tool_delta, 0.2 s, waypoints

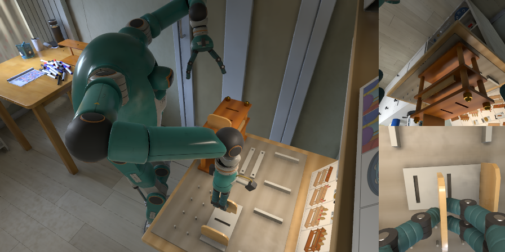R 70 646 397, -1 100 -4, -48 -4 -88, 0, tips 0 -8 144, 12 9 146, -12 8 146. L 43 503 900, 10 87 -49, 99 -3 15, 126, tips 0 75 145, 12 -74 146, -12 -74 147. Base. Camera 753, -3 66 75, 100 5 0

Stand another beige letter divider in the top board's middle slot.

R488469446500500500500t500527483i500479490m500477488 L500500500t500500500i500500500m500500500 B500500500
